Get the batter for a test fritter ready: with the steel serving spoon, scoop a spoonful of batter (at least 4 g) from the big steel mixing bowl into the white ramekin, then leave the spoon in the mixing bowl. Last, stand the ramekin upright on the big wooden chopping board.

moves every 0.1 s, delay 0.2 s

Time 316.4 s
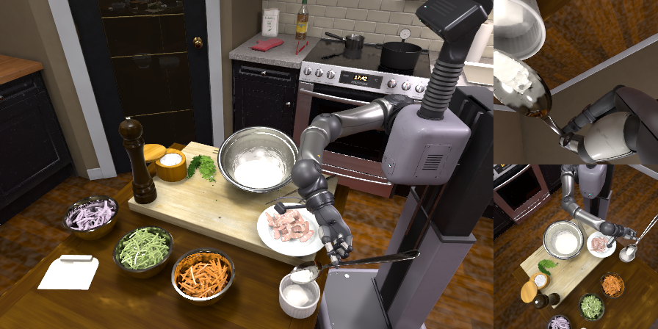C536 R548635356489507401575566496000t511535604i514543605m505537553r492536547e563622469

hold
hold
Rt505524488
hold
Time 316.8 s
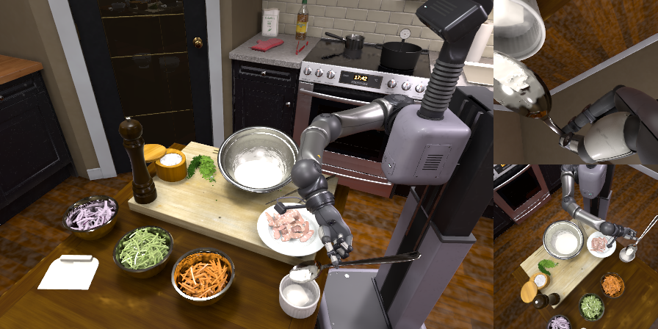C536 R548635356489507401575566496000t511535604i514543605m505537553r492536547e563622469

hold
hold
hold
hold
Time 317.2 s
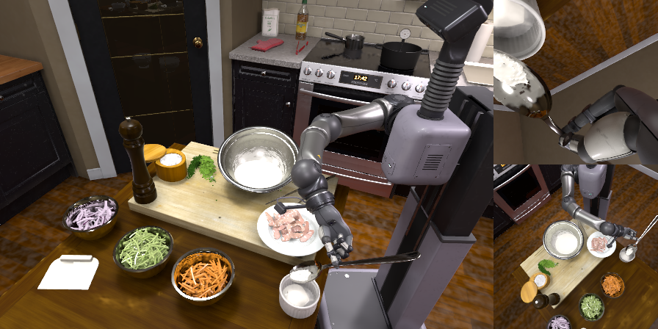C536 R548635356489507401575566496000t511535604i514543605m505537553r492536547e563622469

hold
Rt506525487
hold
hold
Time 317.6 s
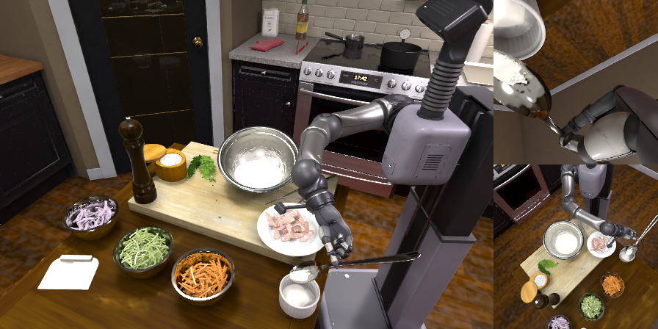C536 R548635356489507401575566496000t511535604i514543605m505537553r492536547e563622469

hold
hold
hold
hold
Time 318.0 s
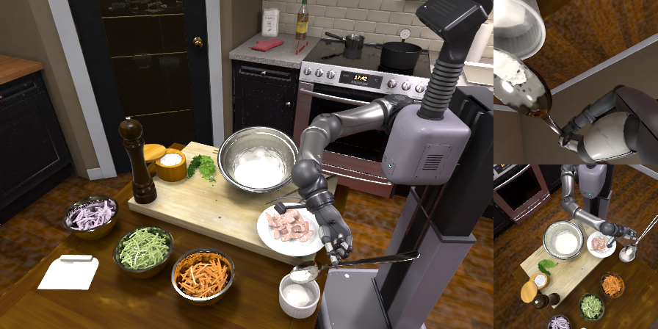C536 R548635356489507401575566496000t512535604i515543605m505537553r492536547e563622469

hold
hold
hold
hold
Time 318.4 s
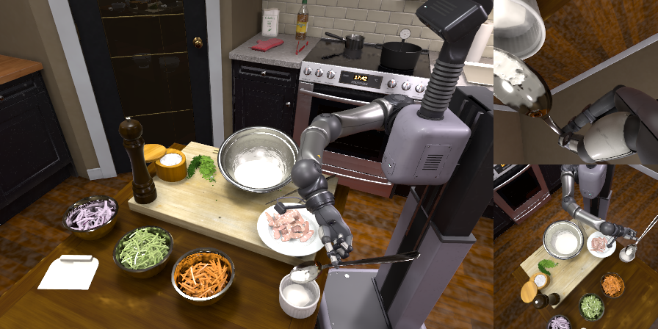C536 R548635356489507401575566496000t512535604i515543605m505537553r492536547e563622469

hold
hold
Rt507525487
hold
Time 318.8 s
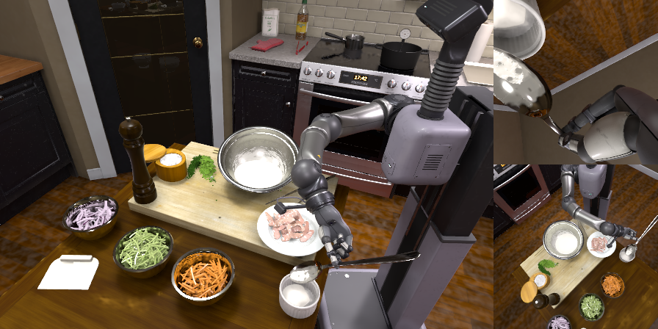C536 R548635356489507401575566496000t512535604i515543605m505537553r492536547e563622469

R502500500501499502500
R504501501502498504500
R508504501503496510500
R512507502505493516500
